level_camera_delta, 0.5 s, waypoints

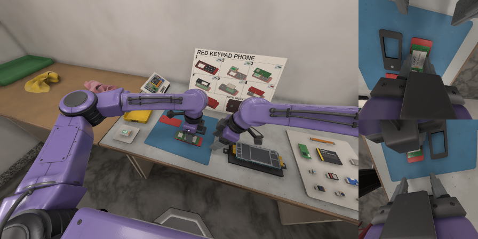R 151 452 288, -32 94 12, 35 0 94, 60. L 52 480 325, 0 100 0, -35 0 -94, 33. Base. Head 11 48. Camera 504, 0 75 67, 100 0 0

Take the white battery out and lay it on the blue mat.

R500500500 L492480482500500500494 B500500500 E499500
